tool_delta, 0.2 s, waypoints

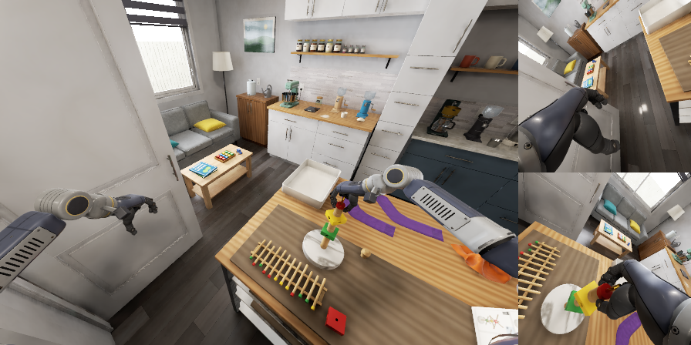R 312 507 447, 0 100 -1, -63 1 78, 22, tips 13 28 124, 24 65 125, 6 66 124, -10 40 63, -21 39 57. L -400 494 376, -3 100 2, -20 1 -98, 74, tips 15 -2 124, 24 -91 125, 7 -91 126, -10 -40 66, -21 -39 60. Base. Head 0 37. Camera 1707, 0 61 79, 100 0 0

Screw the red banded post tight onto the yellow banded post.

R500501500499500537486t503512498i498491498m500495499r500500498l501500498 L499499501500500500499t500500500i500500500m500500500r500500500l500500500 B500500500 E500500
